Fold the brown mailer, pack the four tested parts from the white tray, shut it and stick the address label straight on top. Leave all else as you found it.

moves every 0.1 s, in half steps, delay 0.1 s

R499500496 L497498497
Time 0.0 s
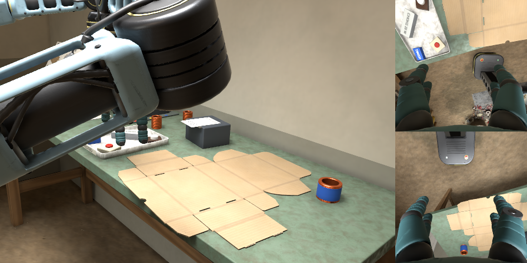C519 R470550410500600500460500592112t519434631i519566631m481566631r481434631e495508339 L439551499500600500540500408111t519566631i519434631m481434631r481566631e365510483

R500494497 L497494497
R500482497e500484503 L497482497e501482501
R499464499e500464503 L500464497e501464501
R497444497e499446501 L500444497e503444500
R497430497e497438503 L499428496e504434499
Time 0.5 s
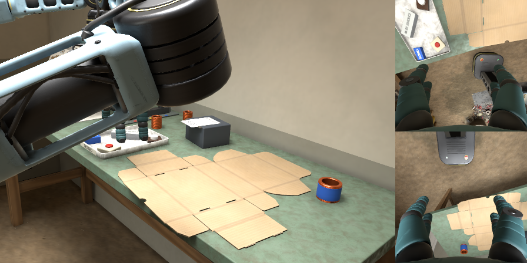C519 R470548410500600500460500592112t519434631i519566631m481566631r481434631e495506339 L438549499500600500540500408111t519566631i519434631m481434631r481566631e365508483

R499428496e497436503 L497426497e503434497
R499432496e499440501 L497432497e501438499
R499438496e499442501 L497438497e503440500
R499442499e500444503 L499442496e501442501
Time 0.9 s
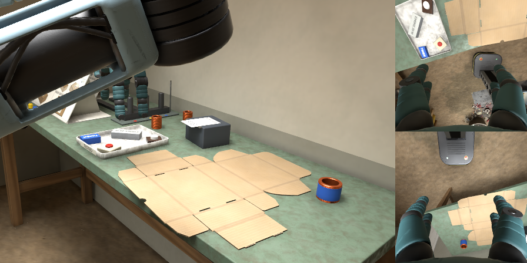C519 R470538410500600500460500592112t519434631i519566631m481566631r481434631e495496339 L438539499500600500540500408111t519566631i519434631m481434631r481566631e365498483

R499442499e500442503 L499440496e501440501
R497448497e501442501 L499446496e500442503
R499460496e503452500 L497458497e500454503
hold
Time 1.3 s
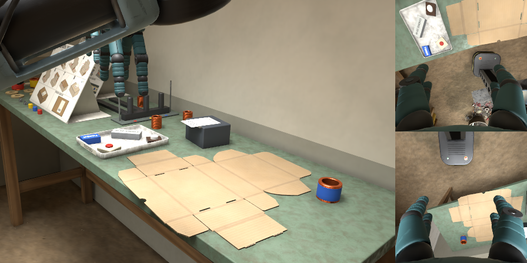C519 R470529410500600500460500592112t519434631i519566631m481566631r481434631e495488339 L439530499500600500540500408111t519566631i519434631m481434631r481566631e365489483

hold
hold
hold
hold
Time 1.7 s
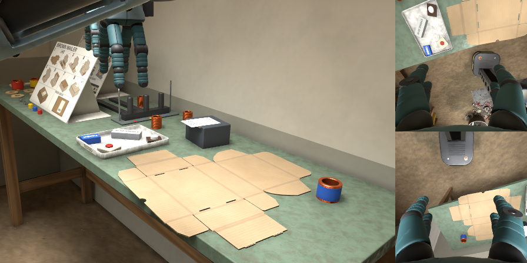C519 R470526410500600500460500592112t519434631i519566631m481566631r481434631e495484339 L438528499500600500540500408111t519566631i519434631m481434631r481566631e365486483

hold
E493502
E471510
E441520
E416528
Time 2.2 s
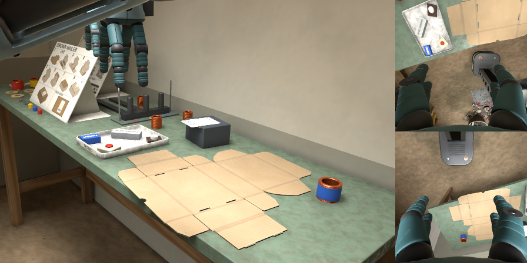C519 R470526410500600500460500592112t519434631i519566631m481566631r481434631e495484339 L438527499500600500540500408111t519566631i519434631m481434631r481566631e365486483

E410530
E428524
hold
L499498497
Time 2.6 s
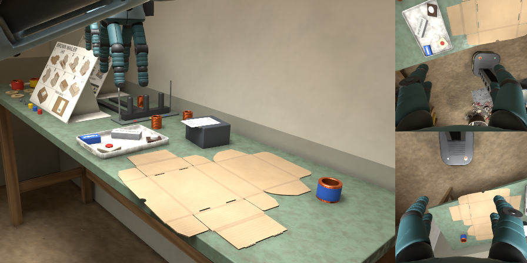C519 R470526410500600500460500592112t519434631i519566631m481566631r481434631e495484339 L438527499500600500540500408111t519566631i519434631m481434631r481566631e365486483

hold
hold
hold
hold
hold
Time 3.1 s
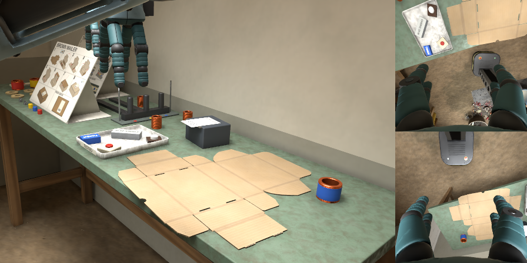C519 R470526410500600500460500592112t519434631i519566631m481566631r481434631e495484339 L439527499500600500540500408111t519566631i519434631m481434631r481566631e365486483

B503503503
B510510510
B521522521
B530533532
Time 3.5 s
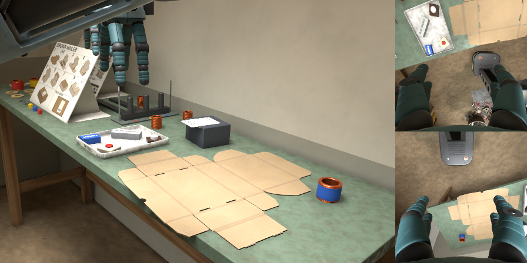C519 R470526413500600500459500591112t519434631i519566631m481566631r481434631e496484342 L437527501500600500542500409111t519566631i519434631m481434631r481566631e364486485

B537541540
B541545543
B541545543
B537541539
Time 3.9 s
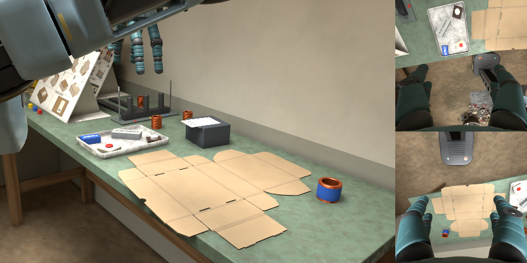C519 R471527445500600499449500586112t519434631i519566631m481566631r481434631e504484372 L429528529500600499551500414111t519566631i519434631m481434631r481566631e358486501

B530533532
B521522522
B510510510
hold
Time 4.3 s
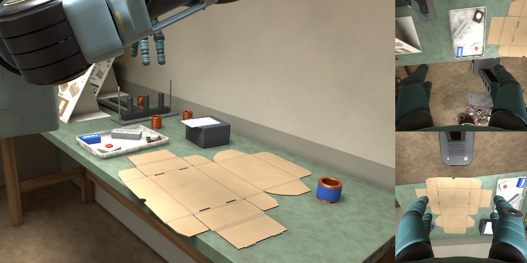C519 R469526466500600499442501581112t519434631i519566631m481566631r481434631e509484400 L420528547500600499558499419111t519566631i519434631m481434631r481566631e351486514

hold
hold
hold
hold
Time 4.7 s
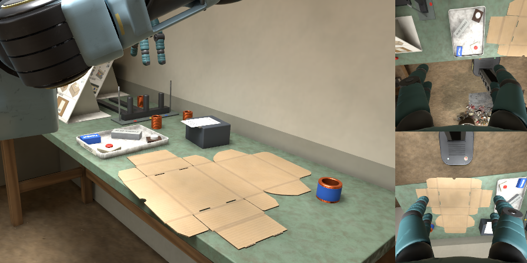C519 R469526464500600500442500581112t519434631i519566631m481566631r481434631e509484401 L420527544500600500558500419111t519566631i519434631m481434631r481566631e351486515

hold
hold
hold
hold
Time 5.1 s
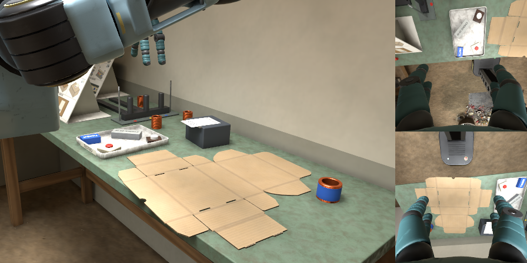C519 R469526466500600500442500581112t519434631i519566631m481566631r481434631e509484401 L420528546500600499558500419111t519566631i519434631m481434631r481566631e351486515

hold
hold
R520532472t500504500i500496500m500496500r500504500
R541564443502500501500t500512500i500488500m500488500r500512500
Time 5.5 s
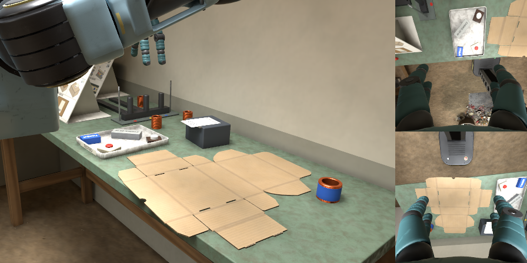C519 R469526465500600500442500581112t519434631i519566631m481566631r481434631e509484401 L420527546500600500558500419111t519566631i519434631m481434631r481566631e351486515

R559592417503502502500t500512500
R568604406503502502500t500511500i500489500m500489500r500511500
R569608404503502502500t500511500i500490500m500490500r500510500e557556390
R566610407503500502500t500511500i500489500m500489500r500511500
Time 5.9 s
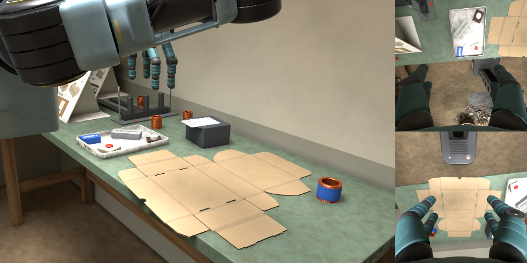C519 R478539455499600502443498582088t519448631i519553631m481553631r481447632e517490391 L420527545500600500558500419111t519566631i519434631m481434631r481566631e351486515

R566610407505500503500t500511500i500489500m500489500r500511500
R566610407505500503500t500511500i500490500m500490500r500510500
R568610406506502505500t500511500i500489500m500489500r500511500
R568612406506502505500t500511500i500489500m500489500r500511500
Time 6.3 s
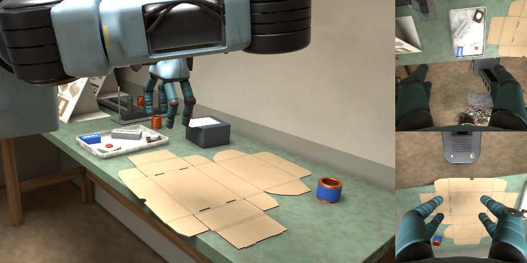C519 R488556441497600504443495582062t519462632i519541632m481541632r481459632e524499373 L420527546500600499558500419111t519566631i519434631m481434631r481566631e351486515

R566614407508502506500t500512499i500489499m500489499r500511499
R563618412510502507500t500512499i500488499m500488499r500512499
R560620420511502508500t500511500i500488500m500488500r500512500
R554620428513502509500t500505500i500488500m500488500r500512500e469538396
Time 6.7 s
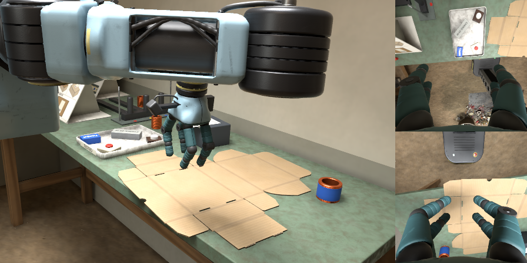C519 R498574428493599509444489582035t519477631i519528631m481528631r481472631e524509352 L420527545500600500558500419111t519566631i519434631m481434631r481566631e351486515

R545618441514500508500t500504500i500495500m500495500r500505500
R536612457514500508500t500501500i500498500m500498500r500502500
R525602471514500508500t500507498i500492497m500492497r500508497
R517590483513500507500t500501500i500499500m500499500r500501500
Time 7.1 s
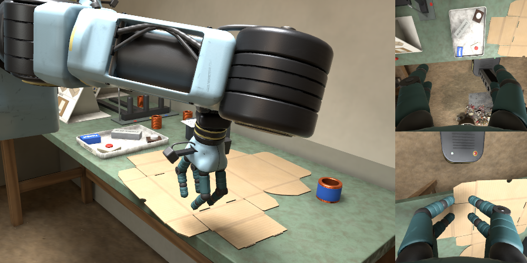C519 R505591420488598516445480581023t519481631i519520631m481520631r481480631e519515339 L420527545500600500558500419111t519566631i519434631m481434631r481566631e351486515

R509562491t500506498i500490497m500490497r500511497
R502536494506500502500t500497501i500501501m500501501r500499501
hold
hold
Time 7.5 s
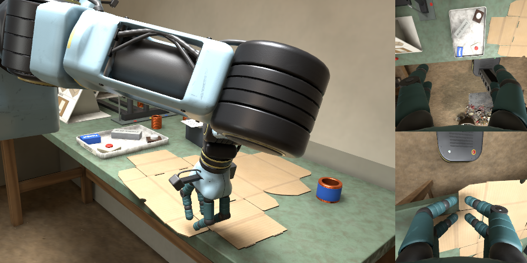C519 R507601419486597521446475580014t519484630i519515630m481515630r481486630e518519337 L420527545500600500558500419111t519566631i519434631m481434631r481566631e351486515

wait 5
R498498499
hold
hold
hold
L498504499500494500500
L498510499498484499500
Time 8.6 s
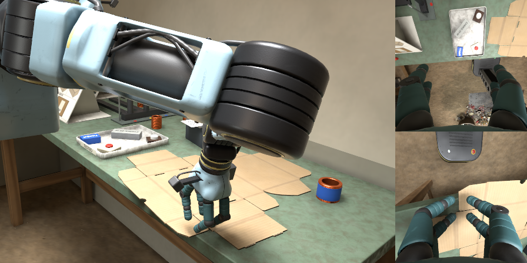C519 R507601419486597521446474580019t519482631i519517631m481517631r481483631e518519336 L420527545500600500558500419111t519566631i519434631m481434631r481566631e351486515

L498520499498472499500
L498532499497458498500e494520505
L498544499497444498500e494530508
L501556498495430497500e493538510
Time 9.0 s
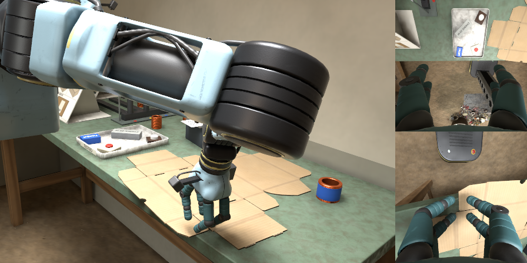C519 R507601419486597521446474580019t519482631i519517631m481517631r481483631e518519336 L420530546500600499567499426111t519566631i519434631m481434631r481566631e351487515

L505566496492416497500e495542511
L510576493491406499500e498546513
L516584484488396499500e501554516
L524592478487388501500e503560517
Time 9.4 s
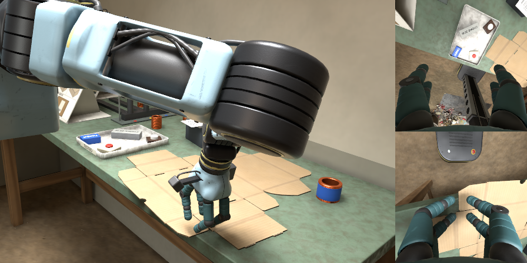C519 R507601419486597521446474580019t519482631i519517631m481517631r481483631e518519336 L421539546503600496591496458111t519566631i519434631m481434631r481566631e350493517

L532596466484382501500e506562516
L540598458483378503500e512564518
L549598449482376504500e518564520
R500498497 L556596439481376506500
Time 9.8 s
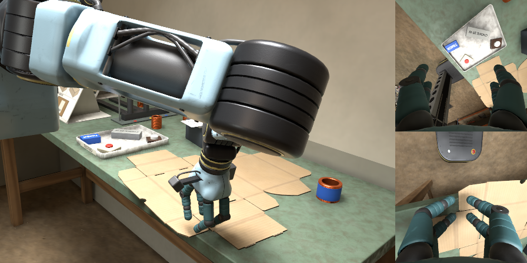C519 R507601419486597521446474580019t519482631i519517631m481517631r481483631e518519336 L425554542506599491599495516111t519566631i519434631m481434631r481566631e350502519

L563592429480376508500
L566588422479378509500e536564521
L567582413480380510500e539554521
L566574407479384512500e548546519
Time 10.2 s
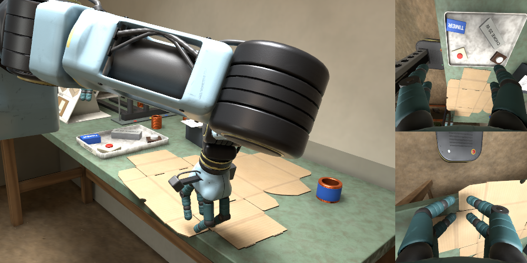C519 R507601419486597521446474580019t519482631i519517631m481517631r481483631e518519336 L434568533510599486569503572111t519566631i519434631m481434631r481566631e354512522

L564566403481390513500e546540518
L560558403481398513500e552536517
L556550405481404513500e553532516
L548542409482412514500e551526515
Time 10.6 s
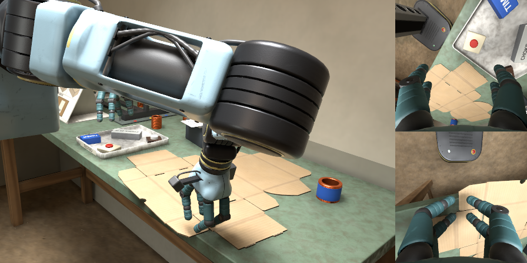C519 R507601419486597521446474580019t519482631i519517631m481517631r481483631e518519336 L444579519512598483517515597111t519566631i519434631m481434631r481566631e361518525

L542536414483420513500e548522512
L533530423486430512500e542518510
L526526430487438511500e539514508
L520520441489448509500e534508507
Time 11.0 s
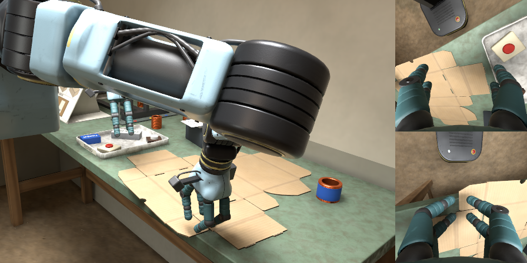C519 R507601419486597521446474580019t519482631i519517631m481517631r481483631e518519336 L451585506513597480473523594111t519566631i519434631m481434631r481566631e369522527

L515516452493458507500e528506505
L510510463494468505500e522504504
L506506475e515500503
L503504485496488502500
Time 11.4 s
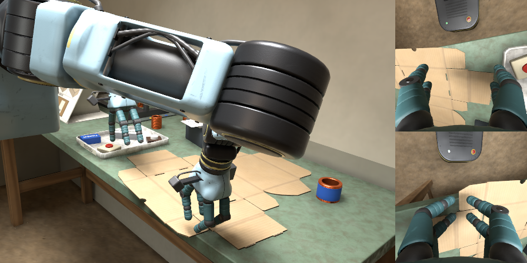C519 R507601419486597521446474580019t519482631i519517631m481517631r481483631e518519336 L454588498514597479450525583111t519566631i519434631m481434631r481566631e373523528

L500500493
hold
hold
hold
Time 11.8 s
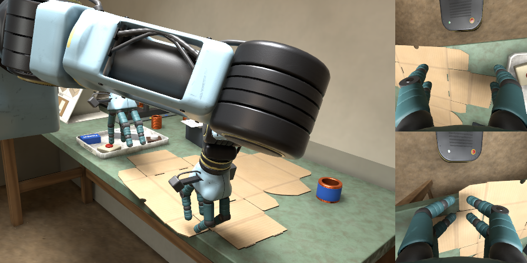C519 R507601419486597521446474580019t519482631i519517631m481517631r481483631e518519336 L455589496514597478446526580111t519566631i519434631m481434631r481566631e374523528

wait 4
L497508498t500489500i500511500m500511500r500489500
L497518498t500488500i500512500m500512500r500488500
L497526498t500489500i500511500m500511500r500489500
L497530498501500498500t500489499i500511499m500511499r500489499
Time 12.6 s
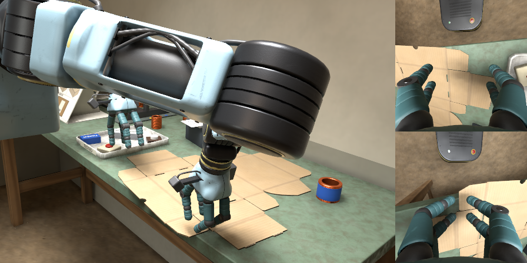C519 R507601419486597521446474580019t519482631i519517631m481517631r481483631e518519336 L455590496514597478446526580096t519556631i519443631m481443631r481557632e374523528

L498532499t500489500i500511500m500511500r500489500
L498532499t500489500i500511500m500511500r500489500
L497532498t500488500i500512500m500512500r500488500
L498532499t500488500i500511500m500511500r500489500
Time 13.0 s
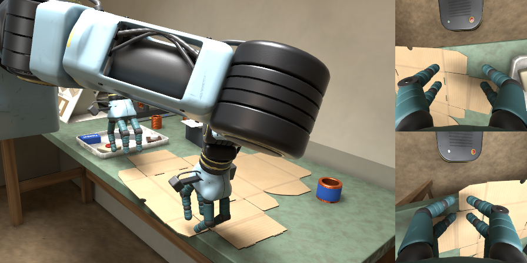C519 R507601419486597521446474580019t519482631i519517631m481517631r481483631e518519336 L455595496515597478446526580071t519543631i519455631m481455631r481545631e374525528

L498532499t500488500i500511500m500511500r500489500
L498530499502500501500t500488500i500512500m500512500r500488500
L497522498t500488500i500512500m500512500r500488500
Lt500488500i500512500m500512500r500488500
